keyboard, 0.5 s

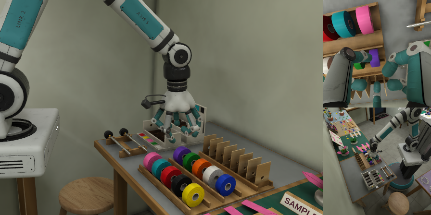R 65 353 905, 7 100 4, 55 -8 83, 59, tips 0 -30 144, 25 -8 109, 16 22 109, -32 44 147, -26 -9 108. Base. Camera 448, 1 28 96, 100 -4 0

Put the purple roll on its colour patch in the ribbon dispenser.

> f23 s1
